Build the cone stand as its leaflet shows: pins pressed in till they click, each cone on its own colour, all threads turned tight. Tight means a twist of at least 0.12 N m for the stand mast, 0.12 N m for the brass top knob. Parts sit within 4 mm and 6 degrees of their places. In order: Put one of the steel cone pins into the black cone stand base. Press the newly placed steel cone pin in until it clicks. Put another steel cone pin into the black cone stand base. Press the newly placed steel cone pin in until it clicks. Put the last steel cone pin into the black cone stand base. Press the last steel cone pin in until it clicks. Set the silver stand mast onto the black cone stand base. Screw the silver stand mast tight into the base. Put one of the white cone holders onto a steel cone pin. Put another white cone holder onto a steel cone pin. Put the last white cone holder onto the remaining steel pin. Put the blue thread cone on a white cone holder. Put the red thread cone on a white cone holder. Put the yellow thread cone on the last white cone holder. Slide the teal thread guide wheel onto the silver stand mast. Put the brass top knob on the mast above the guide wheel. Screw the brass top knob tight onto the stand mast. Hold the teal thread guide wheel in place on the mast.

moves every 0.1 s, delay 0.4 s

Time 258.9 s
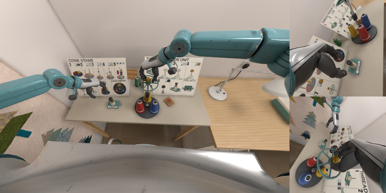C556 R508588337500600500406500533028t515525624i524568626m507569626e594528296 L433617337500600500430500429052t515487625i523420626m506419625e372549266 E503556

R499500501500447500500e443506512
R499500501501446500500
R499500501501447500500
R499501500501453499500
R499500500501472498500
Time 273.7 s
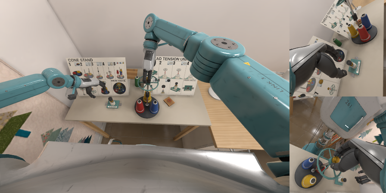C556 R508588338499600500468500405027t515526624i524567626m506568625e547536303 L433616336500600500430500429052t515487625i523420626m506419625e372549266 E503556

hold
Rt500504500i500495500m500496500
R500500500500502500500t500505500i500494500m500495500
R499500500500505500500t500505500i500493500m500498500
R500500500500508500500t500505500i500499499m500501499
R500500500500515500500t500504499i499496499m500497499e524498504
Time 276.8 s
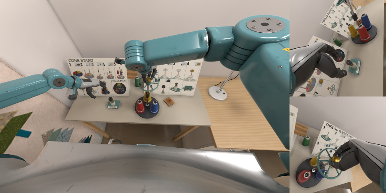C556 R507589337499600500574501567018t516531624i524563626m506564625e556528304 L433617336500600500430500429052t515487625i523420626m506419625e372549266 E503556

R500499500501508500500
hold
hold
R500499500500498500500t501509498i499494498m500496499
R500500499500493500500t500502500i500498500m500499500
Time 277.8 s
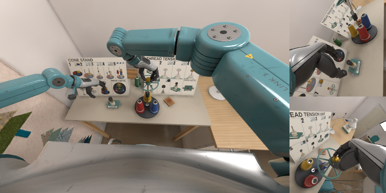C556 R507588337500600500599500511019t516530624i524564626m506564625e546528302 L433616336500600500430500429052t515487625i523420626m506419625e372549266 E503556

R501500500499447500500i499503500m500501500
R501501499499447500500i500502499
R501500499499447501500i500501499
R501500500500447501500e547497489
R501500501500448501500m501500500
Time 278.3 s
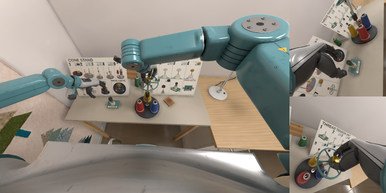C556 R507588337500600501558499581025t516527624i524566626m506567625e563526303 L433617336500600500430500429052t515487625i523420626m506419625e372549266 E503556

R501500501499451500500
R501500501499454500500
R501500501499458501500
R500500501500461501500
R500500502500463501500
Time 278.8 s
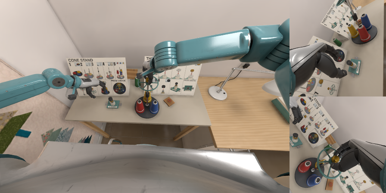C556 R508588337501600500456500590027t516527624i524568625m506568625e590525297 L433617336500600500430500429052t515487625i523420626m506419625e372549266 E503556

R500500502500462501500e495513503
R500500501500461500500
R500500500500459500500
R500501500500454500500
R499500501500450500500
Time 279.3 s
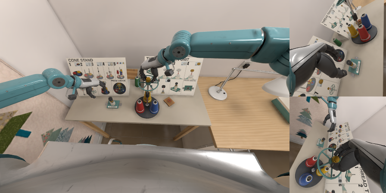C556 R508588337500600500407500536027t516527624i524568625m507568625e593529296 L433617336500600500430500429052t515487625i523420626m506419625e372549266 E503556

R499500501500447500500
R499500501500447500500e437499509
R499500500501448499500
R499500501502451499500t499499500
R499499500501467499500
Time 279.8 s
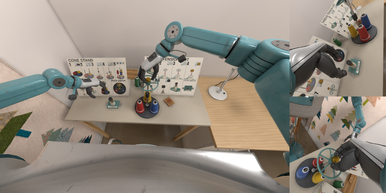C556 R508589338500600500410500455027t516527624i524568625m507568625e574538302 L433617336500600500430500429052t515487625i523420626m506419625e372549266 E503556

R500499500
R502500501501497498500
hold
hold
Rt500502500i500499500m500499500
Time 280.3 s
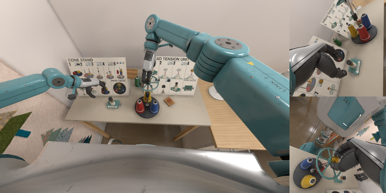C556 R508588337498600499467499406027t515526624i524568625m507568625e548536303 L433616336500600500430500429052t515487625i523420626m506419625e373549266 E503556

R499500500500502500500t500505500i500495500m500495500
R500500500500504500500
R501500500500506500500t500505500i500495500m500495500
R501500500500510500500t500501500i500499500m500499500
R501501501500524500500t501509497i499496499m499496498e537500504
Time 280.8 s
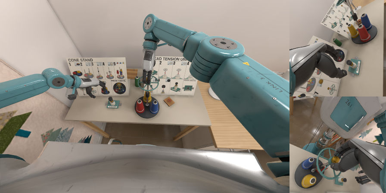C556 R508588338500600500468500405027t515526624i524568625m507568625e547536303 L433616336500600500430500429052t515487625i523420626m506419625e372549266 E503556

R501501501500540500500t502517494i499493497m499492496
R502500500500549500500t503521493i498490497m499490496
R501500499500552501500t503519494e566499492
R501500499500553501500i498490497m500489496
R501500500500552501500
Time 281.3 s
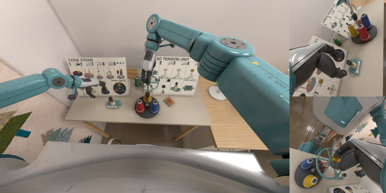C556 R508588338501600500443501418019t515530624i524565626m506564625e563537304 L433617336500600500430500429052t515487625i523420626m506419625e372549266 E503556

R500499500500548501500t506519494e535478488
R501500500500544501500e520467492
R501500499500541501500t510519494i498490497
R501499499500537501500
R500500500500492500500 L500500500
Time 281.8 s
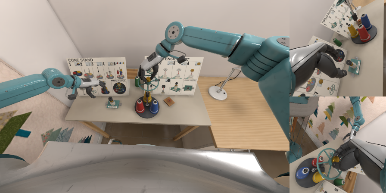C556 R508588338501600501400501498017t511532624i524564625m507564625e590532298 L433616336500600500430500429052t515487625i523420626m506419625e372549266 E503556

hold
Rt510519493
hold
hold
Rt504514496i498493498m499493497
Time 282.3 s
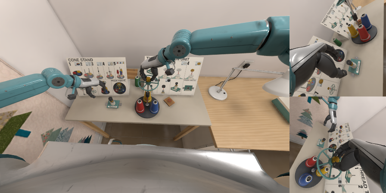C556 R508588337501600500407501536017t512531624i524563625m507564625e592524297 L433616336500600500430500429052t515487625i523420626m506419625e372549266 E503556

Rt501504499i500498499m500498499
R500500500t500499500i500501500m500501500
Rt500499500i500501500m500501500
Rt501498500i500502500m500502500
Rt501498500i500503500m500502500
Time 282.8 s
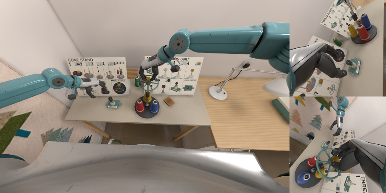C556 R508588337500600500404500528018t515531624i524564625m506564625e592525297 L433616336500600500430500429052t515487625i523420626m506419625e372549266 E503556

Rt501498500m500503500
Rm500502500
Rt500498500m500501500
hold
hold
hold
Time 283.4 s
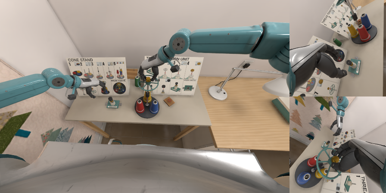C556 R508588337500600500404500528026t515527624i524568625m506568625e592524297 L433616336500600500430500429052t515487625i523420626m506419625e372549266 E503556

Rt501502500i499497500m500497500
Rt501504500i499495500m500495500
R501500499m500495500
Rt500503500m500495500
Rt500499500i500499499m500499499
Rt501511497i499493498m500493497
Rt502523492i498488496m499488494
Rt503529489i498484495m499485493
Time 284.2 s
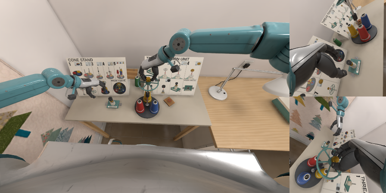C556 R508588337500600500404500528022t515529624i524565625m506565626e592524296 L433616336500600500430500429052t515487625i523420626m506419625e372549266 E503556

R501500499500501500500t503527489
Rm500484493
R500500500499502500500
R500500500499505500500i497485495
R500500499500507500500
R500500499500510500500
R501500499500513500500
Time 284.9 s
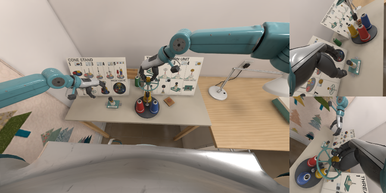C556 R508588337500600501404500529017t515532623i524563625m506564625e592524296 L433616336500600500430500429052t515487625i523420626m506419625e372549266 E503556

R501500499500515500500
R500500499500515499500t507527489
R501500500500515499500
R501500500500513500500t511527489
R501500500500508500500
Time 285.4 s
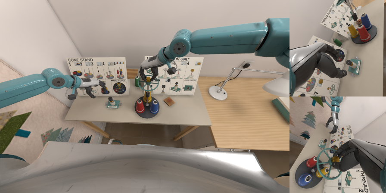C556 R508588337500600500411500546017t512532623i524562625m507564625e592519296 L433616336500600500430500429052t515487625i523420626m506419625e372549266 E503556

hold
Rt513527489m498483492
hold
Rt510520493i498491497m498487495
Rt502506499i499497499m500496499
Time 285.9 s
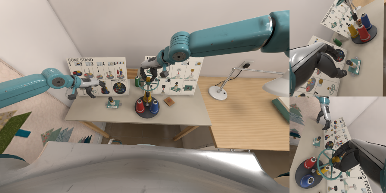C556 R508588337500600500422500562017t509532623i524562625m508565625e591516296 L433616336500600500430500429052t515487625i523420626m506419625e372549266 E503556

Rt499500500i500501500m501501500
Rt499499500i500501500m501501500
Rt500498500i500502500m500502500
Rt500498500i500502500m500502500
Rt500497500i500502500m500502500
